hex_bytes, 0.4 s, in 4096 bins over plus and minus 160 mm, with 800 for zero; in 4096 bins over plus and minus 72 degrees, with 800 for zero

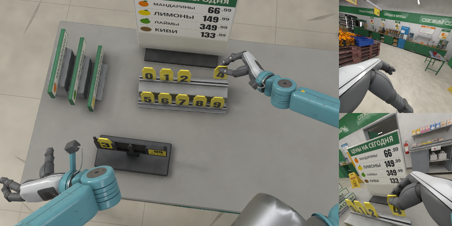R 167 1260 627, -81 57 13, 13 -3 99, 0, tips 15 38 124, 21 52 126, 4 54 125. L -316 982 241, -48 61 63, 79 0 61, 96, tips 15 12 123, 21 -106 124, 4 -106 125. Base. Camera 1440, 0 94 35, 100 0 0

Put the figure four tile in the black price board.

A2C81767C7F9800804FFF800800800800800800800800800800800800800800800000800800800800800800800800800800800800
